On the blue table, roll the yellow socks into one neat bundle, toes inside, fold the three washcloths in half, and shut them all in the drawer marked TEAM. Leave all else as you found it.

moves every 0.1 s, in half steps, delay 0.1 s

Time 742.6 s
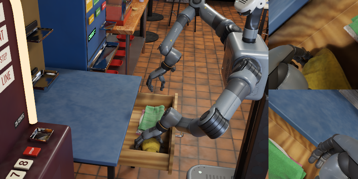C529 R536724661512599499401512509038t517519623i526574625m506574624r485574621e590617719 L525761580506600500600494496096t517520618i530387620m506386621r481386618e576672502

hold
hold
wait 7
L500492500
L500482500
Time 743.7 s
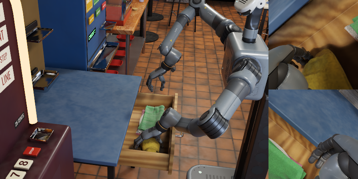C529 R536724661512599499401512509038t517519623i526574625m506574624r485574621e590617719 L524761580506600500600494496096t517520618i530387620m506386621r481386618e576672501

L500472502
L500464502e497478492
L500458500e496472490
L500454500e498472490
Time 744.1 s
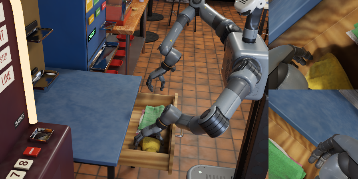C529 R536724661512599499401512509038t517519623i526574625m506574624r485574621e590617719 L524756580505600499600495496096t517520618i530387620m506386621r481386618e576669500

L498452500e500472490
L498452500e500472490
L498450498e502468488
L499450496502500498500
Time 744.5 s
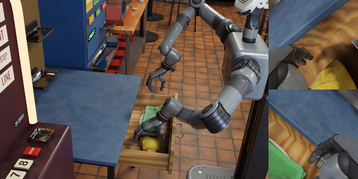C529 R536724661512599499401512509038t517519623i526574625m506574624r485574621e590617719 L524744579505600499600494496096t517520618i530387620m506386621r481386618e576661498

L497452494
L497454494500502498500
L497454492
L496456490500504498500
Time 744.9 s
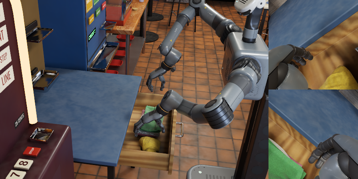C529 R536724661512599499401512509038t517519623i526574625m506574624r485574621e590617719 L524735578507600500600493495096t517520618i530387620m506386621r481386618e577656496

L496458486500504498500
L495458481500504498500
L494458475499504496500
L492460473501504496500
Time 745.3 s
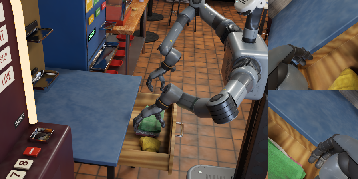C529 R536724661512599499401513509038t517519623i526574625m506574624r485574621e590617719 L523725575508600499599492492096t517520618i530387620m506386621r481386618e581647492

L492464473502504498500
L494468473500504498500
L494476477
L495484483500502500500
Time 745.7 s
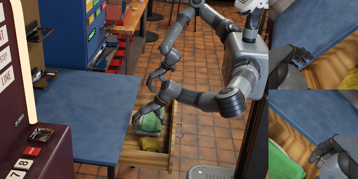C529 R536724661512599499401512509038t517519623i526574625m506574624r485574621e590617719 L522718569510599499599490489096t517520618i530387620m506386621r481386618e586640490

L498492490
hold
hold
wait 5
L500500502500506500500t500506497i501495496m500495496r499495496
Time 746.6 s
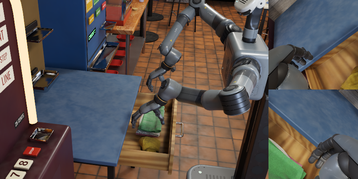C529 R536724661512599499401512509038t517519623i526574625m506574624r485574621e590617719 L521716567510599499599490488096t517520618i530387620m506386621r481386618e587639489

L501500504500512500500t500511495i501489492m500489492r499493495
L503502504500518500500t500515489i501488490m500488490r498484488
L505502503500524502500t500512490i502487490m500489492
L505504505500528502500m500492494r499491492
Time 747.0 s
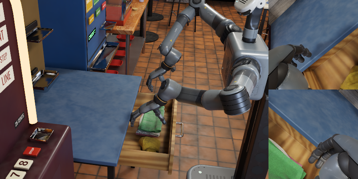C529 R536724661512599499401512509038t517519623i526574625m506574624r485574621e590617719 L521716568510599498597490480096t517530613i531378613m506377614r481379612e587638489

L505506507502532502500
L505508507502532500500t500501499
L505510507500532500500m500499499
L505512507500532502500
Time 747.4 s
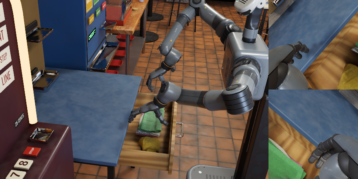C529 R536724661512599499401512509038t517519623i526574625m506574624r485574621e590617719 L522718569508600497590491458096t517536607i532370607m506369608r480370604e589637489

L507512507502532502500
L507514507502532502500
L507514507502532502500
L507514507500532502500e494496503
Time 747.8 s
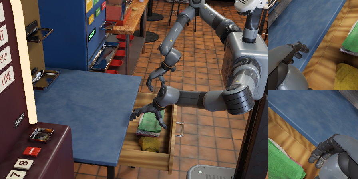C529 R536724661512599499401512509038t517519623i526574625m506574624r485574621e590617719 L524721571506600496577493437096t516537606i532370607m506369607r480370604e589637488

L505516507500532502500e489494506
L506516509500532502500
L507518509502532500500
L507520509502532500500
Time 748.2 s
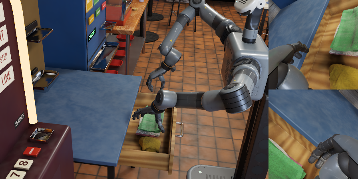C529 R536724661512599499401512509038t517519623i526574625m506574624r485574621e591617719 L525724572503600495560495420096t516537606i532370607m506369607r480370604e587637489

L507522509502532500500
L507526509500532500500
L509530509500532500500
L509534509500534502500
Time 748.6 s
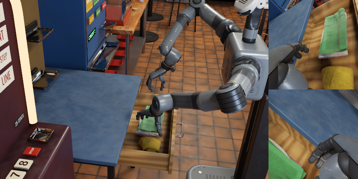C529 R536724661512599499401512509038t517519623i526574625m506574624r485574621e591617719 L527730575502600496536496407096t516537606i532370607m506369607r480370604e582639492

L509536507502534502500
L509540507502532500500
L507542509500532500500
L508540511500530500500
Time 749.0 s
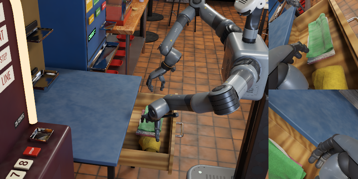C529 R536724661512599499401512509038t517519623i526574625m506574624r485574621e591617719 L529737576501600497515497401096t516537606i532370607m506369607r480370604e578642494

L509536509500526500500
L507528505500520500500
L505520503500514500500
L502510502500508500500
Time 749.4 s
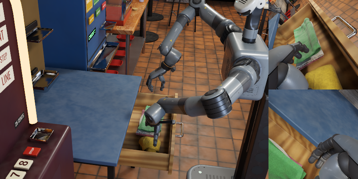C529 R536724661512599499401512509038t517519623i526574625m506574624r485574621e591617719 L531745578500600498495498400096t516537606i532370607m506369607r480370604e574648497

L500502500
hold
hold
L500506500
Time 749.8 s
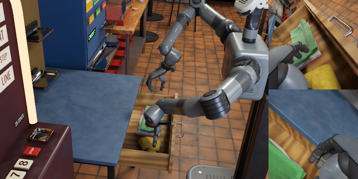C529 R536724661512599499401512509038t517519623i526574625m506574624r485574621e591617719 L531746578500600498491498400096t516537606i532370607m506369607r480370604e573649497

L500512500
L500520500
L500524500
L502530500
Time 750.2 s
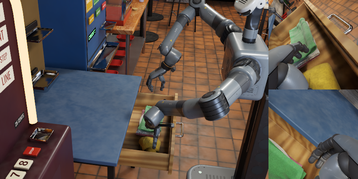C529 R536724661512599499401512509038t517519623i526574625m506574624r485574621e591617719 L531749579500600498491498400096t516537606i532370607m506369607r480370604e573650498

L502532500e489510510
L502532500e493512507
L500532500e495518507
L502532500e495518507
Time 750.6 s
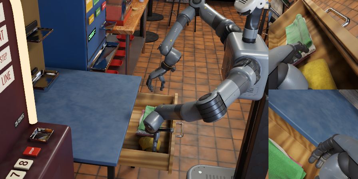C529 R536724661512599499401512509038t517519623i526574625m506574624r485574621e590617719 L531757579500600498492498400096t516537606i532370607m506369607r480370604e571655500

L500526498
L502520500
L502514500
hold
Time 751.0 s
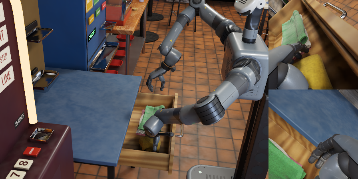C529 R536724661512599499401512509038t517519623i526574625m506574624r485574621e591617719 L531762579500600498492498400096t516537606i532370607m506369607r480370604e570657501

L500502500
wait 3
Lt500498502i500503503m500501501
Lt500492507i499509508m500507506r500503503
Lt500483513i498516513m500511510r501509508
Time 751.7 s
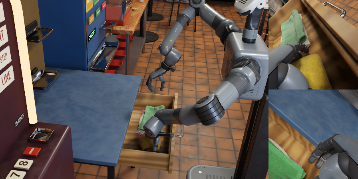C529 R536724661512599499401512509038t517519623i526574625m506574624r485574621e591617719 L531762579500600498492498400096t516536607i532371608m506369608r480370604e570657501

Lt500480513i498519513m500519514r502519514
Lt500484509m500514511r502515512
Li499510505m500512507
Lm500507503r501508505
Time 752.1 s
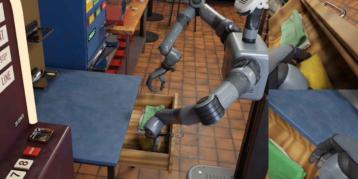C529 R536724661512599499401512509038t517519623i526574625m506574624r485574621e591617719 L531762579500600498492498400096t517516621i529390622m506387622r481386618e570657501

hold
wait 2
Lr500501500
hold
hold
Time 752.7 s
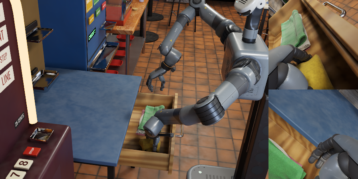C529 R536724661512599499401512509038t517519623i526574625m506574624r485574621e591617719 L531762579500600498492498400096t517513622i529394623m506392624r482393621e570657501

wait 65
Lt500490502i499505501m500506500r501506500
Li499510501m500511500r501511500
L500498500t500481503i500507502m500505501r501507500
Lt501470501i499513503m500507501r500504500
Lt502463498i499516503m500509501r500503500
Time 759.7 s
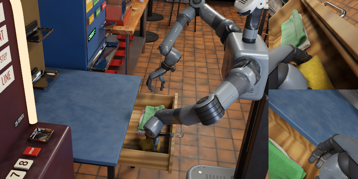C529 R536724661512599499401512509038t517519623i526574625m506574624r485574621e591617719 L531762579500600498492498400082t517499624i528402625m506400625r483402621e570657501

Lt501474497i499514502m500508500
Lt501481494i499517497m500515498r501507500
Lt500496498i499509497m500512499r501511500
L500498500t500503500i500504497m500508499r501515500
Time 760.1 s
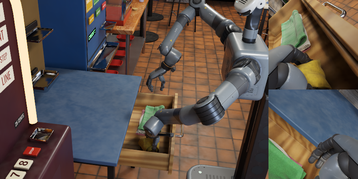C529 R536724661512599499401512509038t517519623i526574625m506574624r485574621e591617719 L531762579500600498492498400034t518468621i526422626m506413624r483407621e570657501

Lt499502501i500504499m500509500r502517500
Lt499502501i500503500r501515500
Lt499502501i500502500m500505500
hold
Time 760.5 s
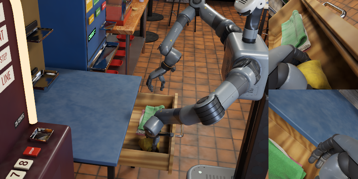C529 R536724661512599499401512509038t517519623i526574625m506574624r485574621e591617719 L531761579500600498492498400030t517471622i526425625m506423624r485425621e570657501

Lt500502501
hold
Lt500501500r500501500
Lr500502500
hold
hold
Li500499500
Lt500501500
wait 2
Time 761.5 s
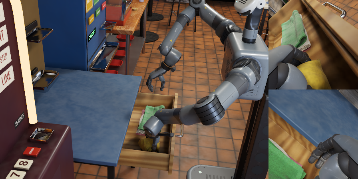C529 R536724661512599499401512509038t517519623i526574625m506574624r485574621e591617719 L531761579500600498492498400036t517476623i526424625m506424624r485429621e570657501

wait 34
Lt500501501i500499501m500499501r500499500
Lt500512502i501490502m500490502r499489502
Lt500526501i502478501m500477501r498479502
Lt500531499i502476499m500473500r497469500
Lt500526497i502480497m500479499r498480499
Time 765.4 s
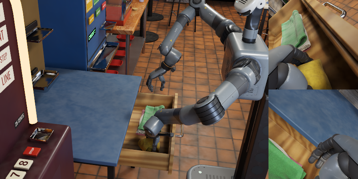C529 R536724661512599499401512509038t517519623i526574625m506574624r485574621e591617719 L531761579500600498492498400078t517498625i528404626m506404626r484409624e570657501

Lr499484497
Lm500496499
hold
Lr500498500
